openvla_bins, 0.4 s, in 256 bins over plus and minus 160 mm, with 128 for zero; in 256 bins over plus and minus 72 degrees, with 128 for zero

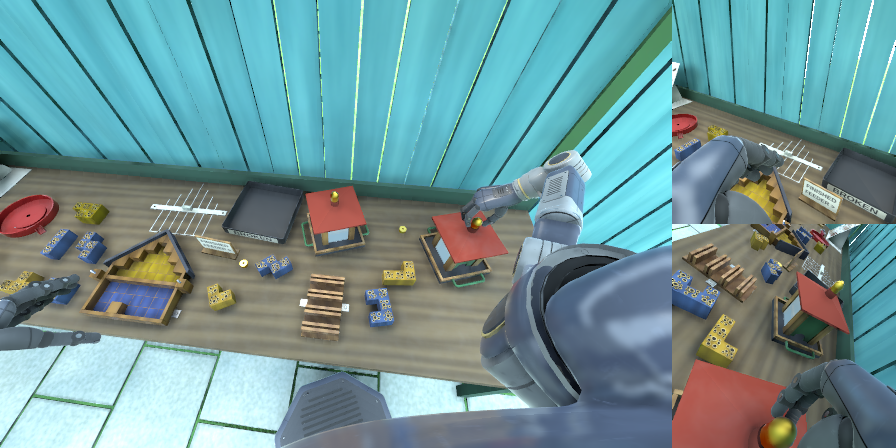R 412 -6 778, 0 58 81, -99 -14 10, 31, tips 15 24 124, 24 70 126, 7 70 126, -10 40 66, -22 39 59. L -428 142 445, 45 1 89, 63 70 -33, 96, tips 15 12 123, 21 -106 124, 4 -106 125, -13 -107 122, -28 -104 102. Base. Head -18 54. Camera 1652, 0 -58 -81

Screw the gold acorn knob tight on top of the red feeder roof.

128 128 127 128 125 125 82 128 128 128 128 128 128 128 128 128 128 128 128 128 128 128 128 128 128 128 128 128 255 128 128 128 128 128 128 128 128 128 128 128 128 128 128 128 128 128 128 128 128
